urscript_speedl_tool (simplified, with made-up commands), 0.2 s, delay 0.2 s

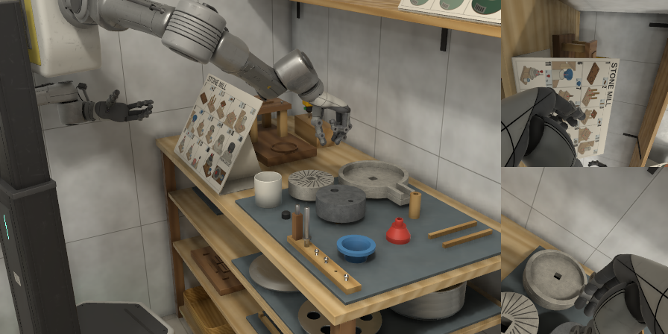R 190 512 1449, 0 100 5, 93 -1 36, 20, tips 16 32 134, 25 69 135, 7 69 136, -11 44 71. L -390 485 1817, 70 -49 -52, -71 -53 -46, 104, tips 9 10 133, 25 -112 135, 6 -113 135, -11 -113 131. Base. Camera 1520, -1 37 93, 100 3 0

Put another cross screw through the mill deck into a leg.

right: speedl(in_tool([-0.240, -0.044, 0.025, 0.00, -0.01, 0.46]), a=5)
right: rq_move(205)
right: set_thumb([0.000, 0.000, 0.000])
right: set_index([0.000, 0.000, 0.000])
right: set_middle([0.000, 0.000, 0.000])
right: set_ring([0.000, 0.000, 0.000])
left: speedl(in_tool([0.000, 0.000, 0.000, 0.00, 0.00, 0.00]), a=5)
left: rq_move(0)
left: set_thumb([0.000, 0.000, 0.000])
left: set_index([0.000, 0.000, 0.000])
left: set_middle([0.000, 0.000, 0.000])
left: set_ring([0.000, 0.000, 0.000])
set_base([0.000, 0.000, 0.00])
